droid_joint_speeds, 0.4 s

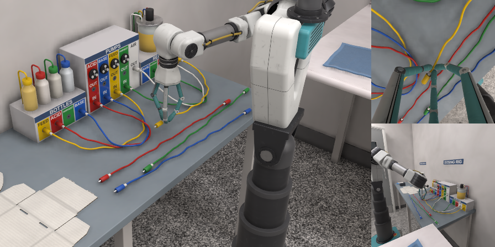R joints 43 54 -69 128 56 -91 -103, 429 -201 836, 3 0 -100, -99 15 -3, 5, tips 0 -9 200, 8 6 200, -6 6 200. Torso joints 426. Base. Camera -275 1092 1795, 37 -75 -55, -89 -46 3

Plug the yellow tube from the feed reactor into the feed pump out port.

[0.02, 0.00, 0.16, -0.04, 0.00, -0.07, 0.59, 1.00, 0.000, 0.000, 0.000, 0.000, 0.000, 0.000, 0.000, 0.000, 0.000, 0.000, 0.000, 0.000, 0.000]
